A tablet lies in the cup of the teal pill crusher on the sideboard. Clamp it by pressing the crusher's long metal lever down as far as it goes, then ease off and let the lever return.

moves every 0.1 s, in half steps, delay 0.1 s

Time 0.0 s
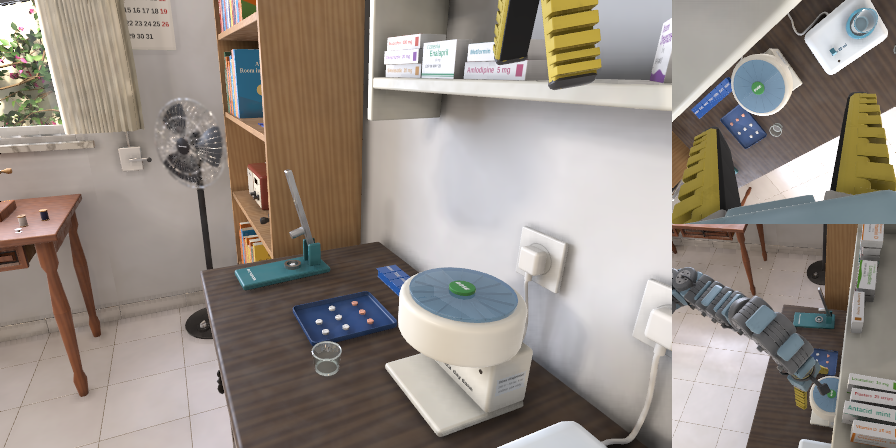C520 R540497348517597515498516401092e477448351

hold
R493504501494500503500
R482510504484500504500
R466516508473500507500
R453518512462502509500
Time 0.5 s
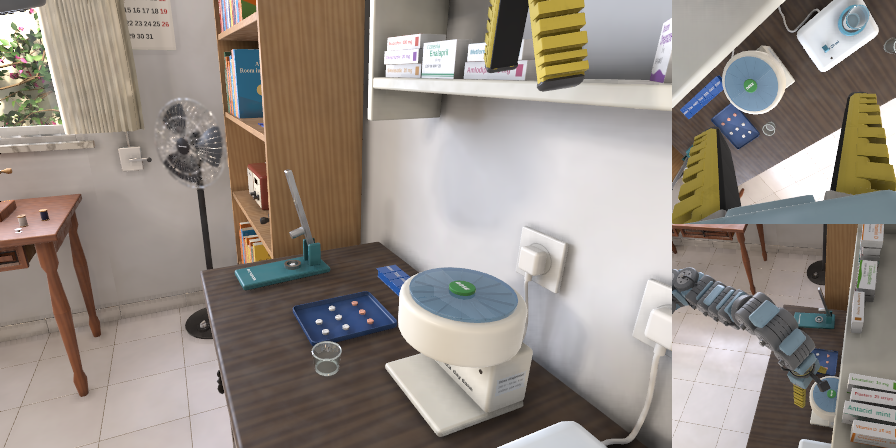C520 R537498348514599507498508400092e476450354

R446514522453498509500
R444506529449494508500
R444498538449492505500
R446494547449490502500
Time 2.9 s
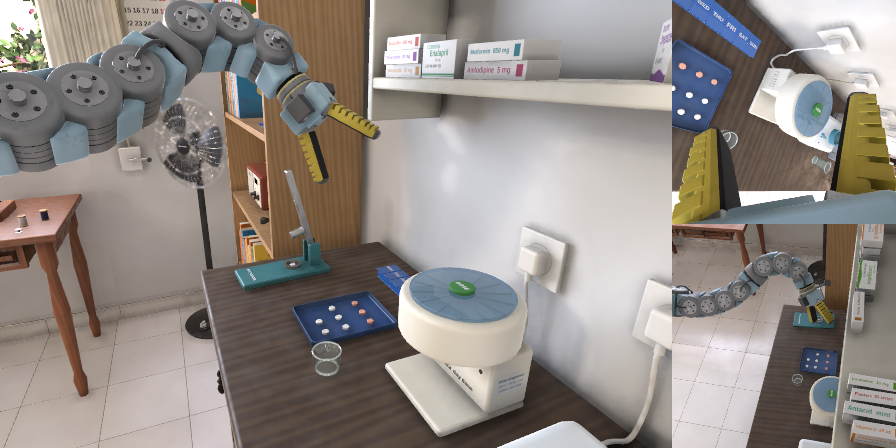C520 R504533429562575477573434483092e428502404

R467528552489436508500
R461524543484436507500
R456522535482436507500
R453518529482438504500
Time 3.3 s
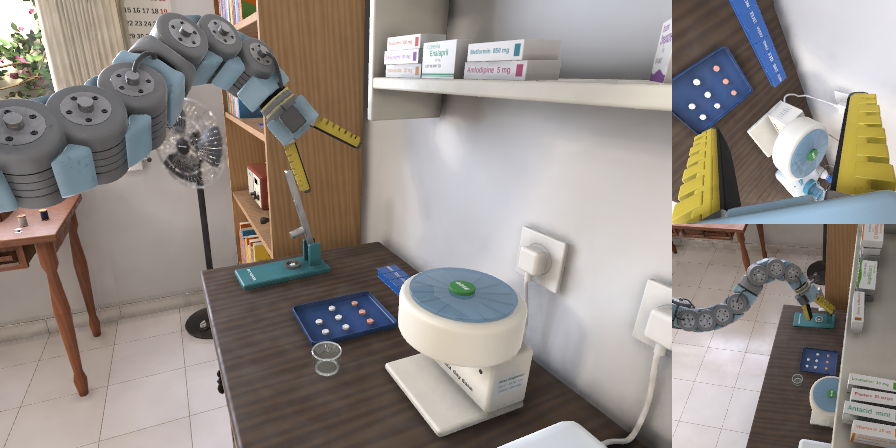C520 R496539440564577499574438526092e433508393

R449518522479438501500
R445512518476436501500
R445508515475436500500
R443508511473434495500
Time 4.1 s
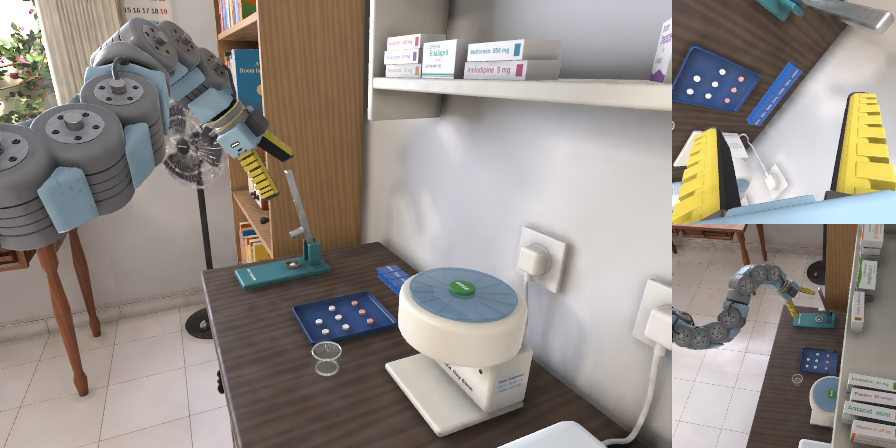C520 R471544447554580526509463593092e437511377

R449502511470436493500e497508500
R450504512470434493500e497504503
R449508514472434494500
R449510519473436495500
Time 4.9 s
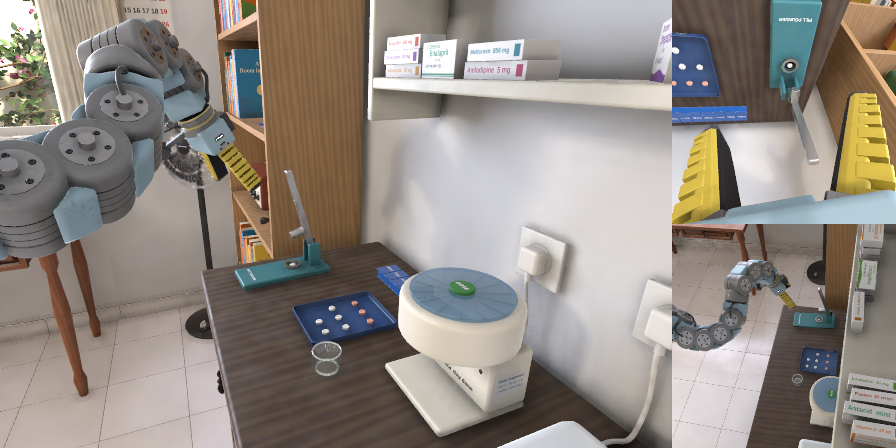C520 R450548452534588534429500571092e436514379

hold
hold
R503500503500502500460
R520492520501502499460
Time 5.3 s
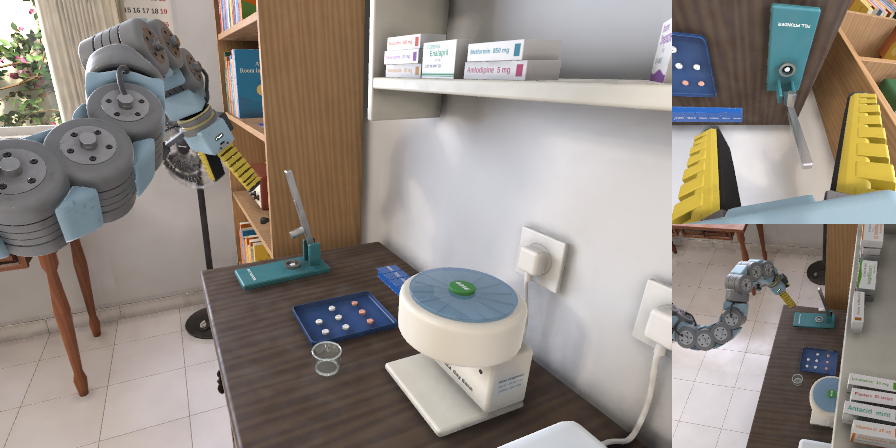C520 R449548453533588534428500569092e436514379

R536480540504500496460
R553470560507500493460
R563470570509502492460
R564470577510502490464e479496568
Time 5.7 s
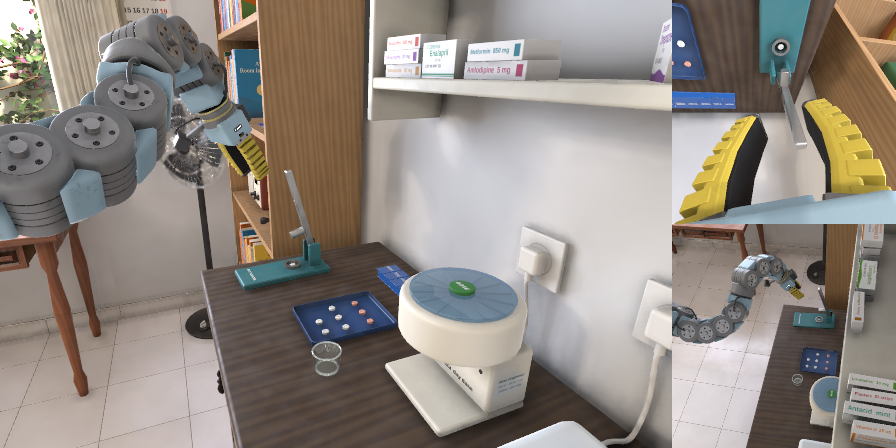C520 R458544463535586536428500570031e435511386

R558480574509500492500e478508569
R556494560507500493500e481504561
R556502546504500493500
R552516530
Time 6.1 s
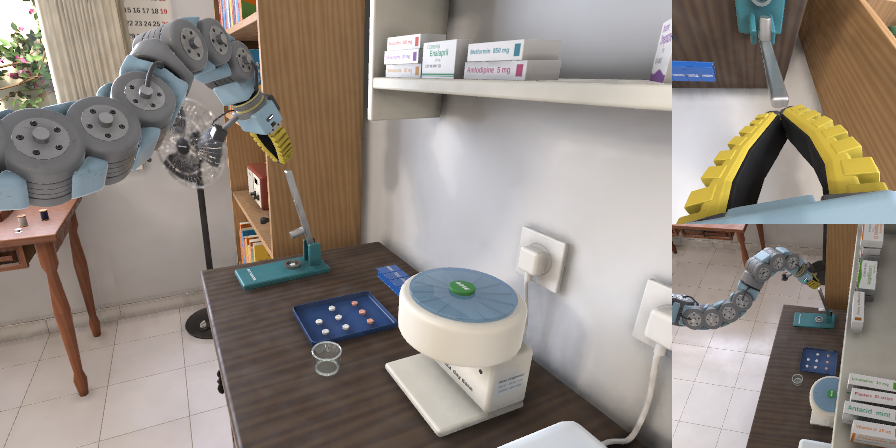C520 R472541477538583540428499570000e431510400

R545520523
R528532512
R507542502
R482540487
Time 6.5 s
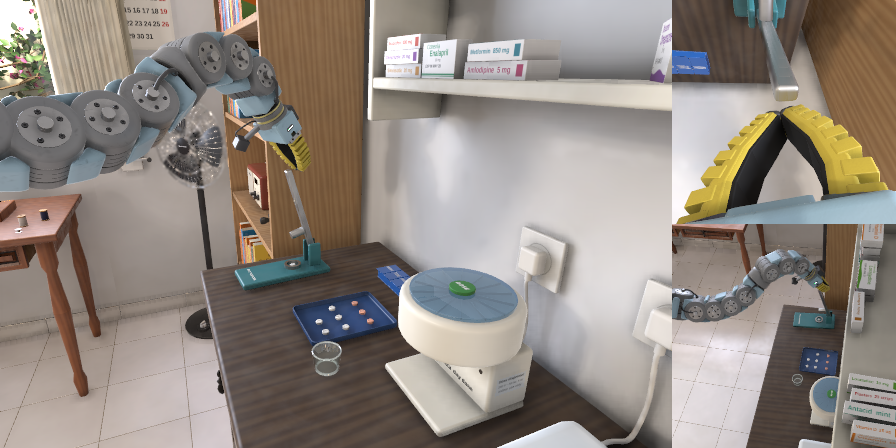C520 R479547482539583540428500570000e429510407

R459536478500500500500
R442536472497500503500
R434538469
R430546468496500504500
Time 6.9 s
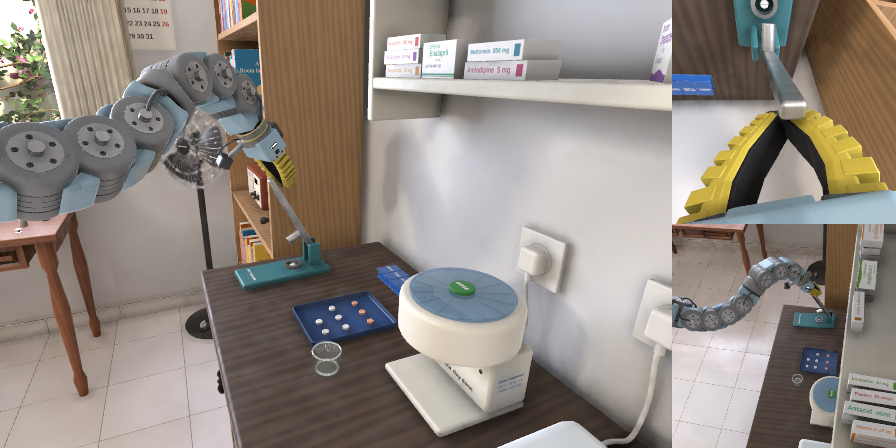C520 R469555477539583540428500570000e429518400

R431556467496500507500
R435566471496500507500e485536464
R442576472494500506500
R454580478494500506500
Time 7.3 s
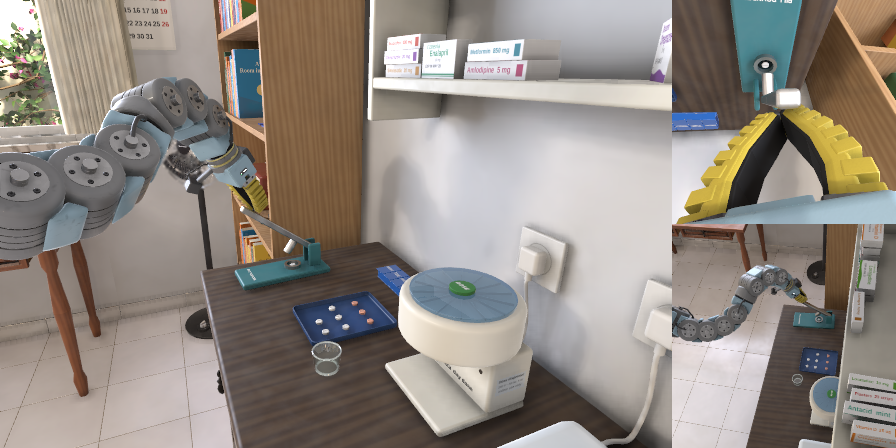C520 R455568470536585537428500570000e426526392

R463578483496500504500
R476570487496500504500
R483560494
R492548497500500503500
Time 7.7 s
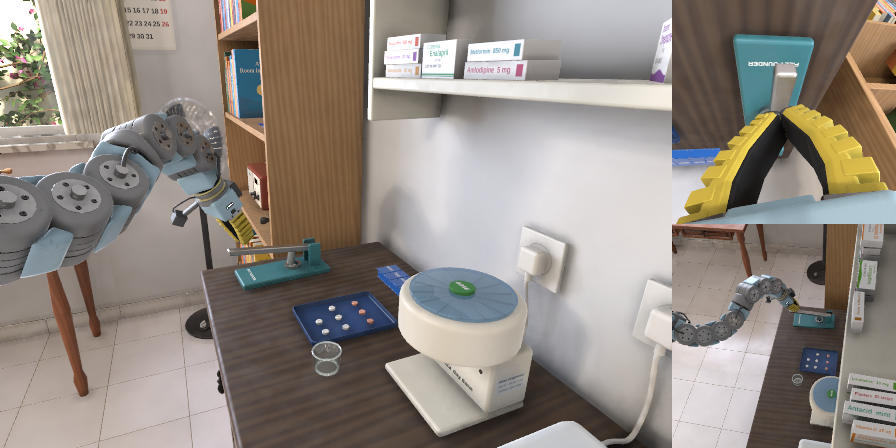C520 R448584467534588534429500570000e422536388

R493540496499500501500
R497528500
R499526499
R499524499
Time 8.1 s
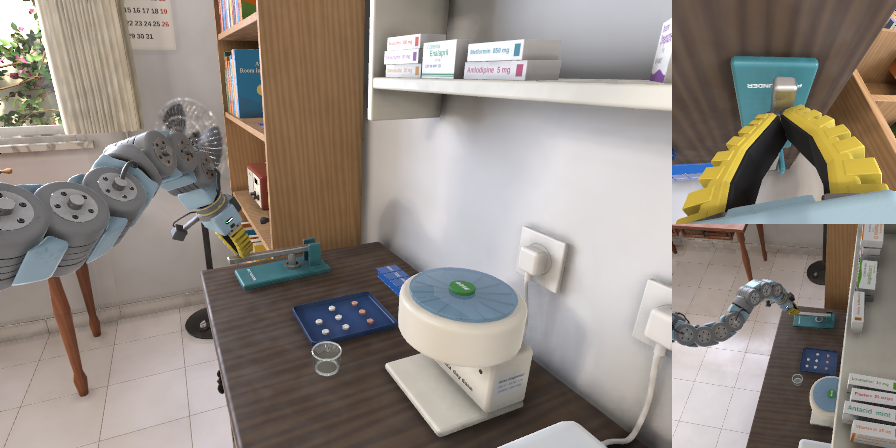C520 R447591466533588534429500570000e420540388

R499522499499500501500
hold
hold
R497506497
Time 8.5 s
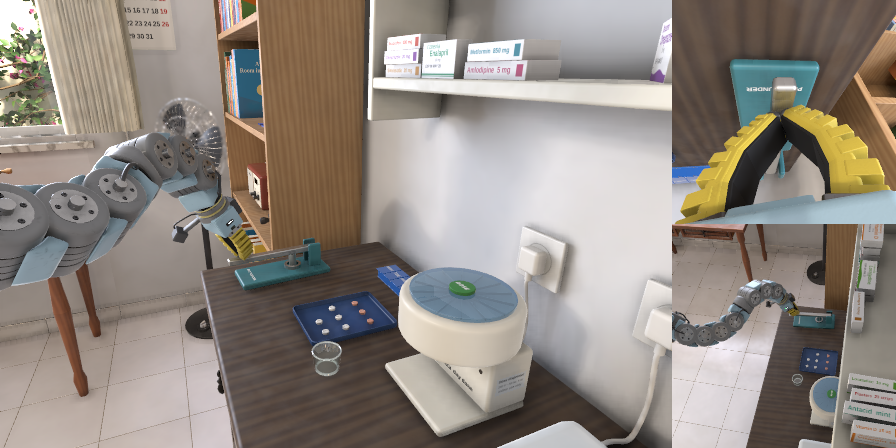C520 R447592466533588533428500570000e419540388

R499494496
R499478496
R497466494500500500540
R492450489500500500540
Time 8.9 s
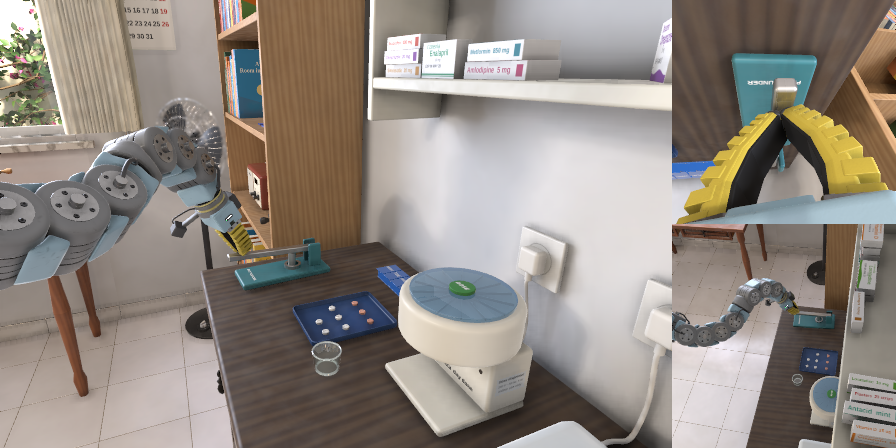C520 R446588466533588533429500570000e420539388

R486436480500500500540
R478430466500500500540
R469432454499500501540e523462469
R471444456499500501540e524456471
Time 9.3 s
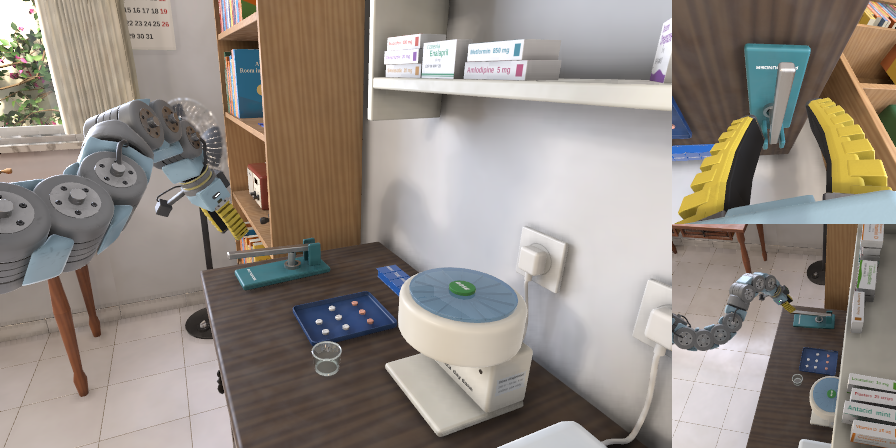C520 R442574460533588534429500570050e423534384

R476458467499500501534e519462476
R488478479e511478489
Re506490497
R500500500
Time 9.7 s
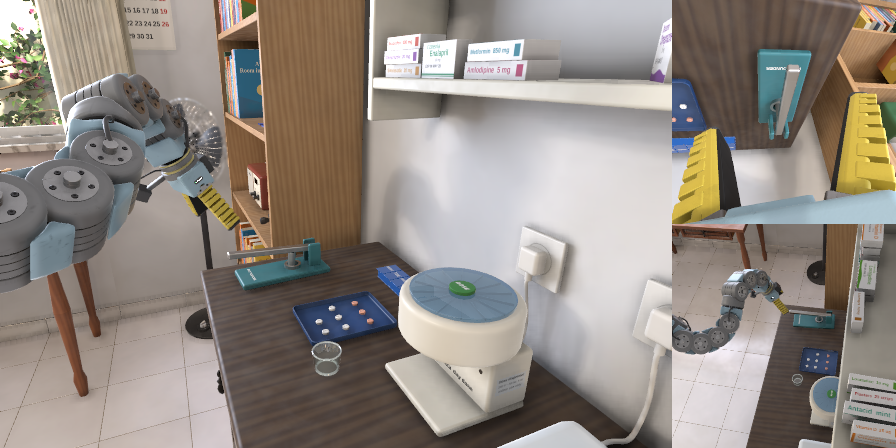C520 R438567454533588534428500570092e427527378

hold
hold
hold
hold
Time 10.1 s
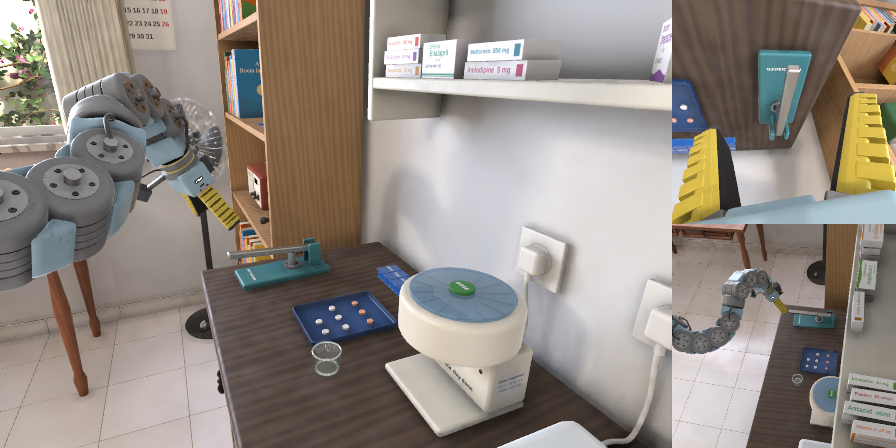C520 R438567454533588534429500570092e427526379

hold
hold
hold
hold
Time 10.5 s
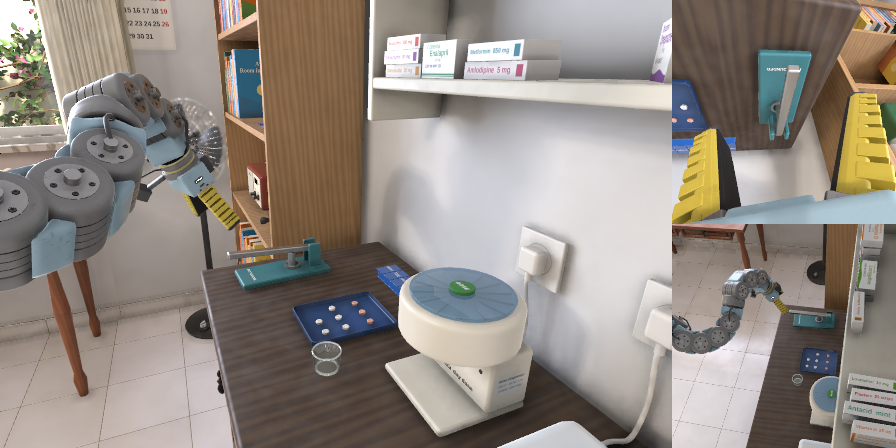C520 R438567454532588534429500570092e427526379

hold
hold
hold
hold
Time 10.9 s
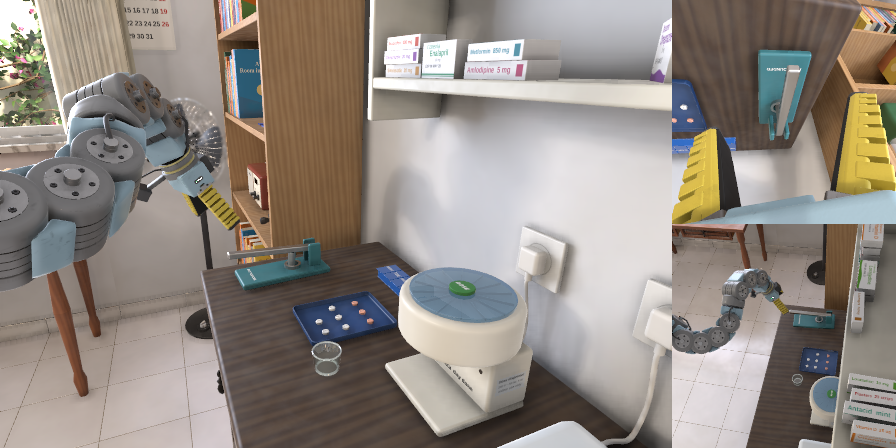C520 R438567454532588534429500570092e427526379

done
